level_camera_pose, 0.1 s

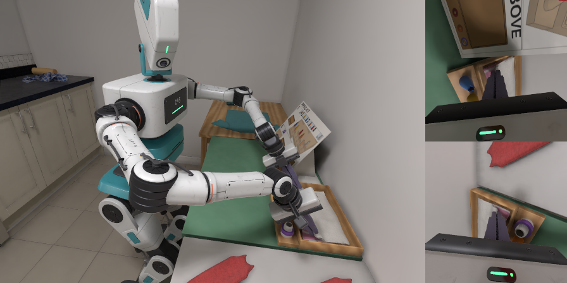R 333 530 483, 61 78 15, -79 60 10, 2. L 362 529 698, 58 80 -17, 79 -60 -10, 2. Base. Camera 577, 2 45 89, 100 -5 0
R583632371561578515421560510002 L590632425558580483579440490002 B500500500

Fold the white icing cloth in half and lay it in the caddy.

R581633371560579514420559510001 L588632425557581483580441489003
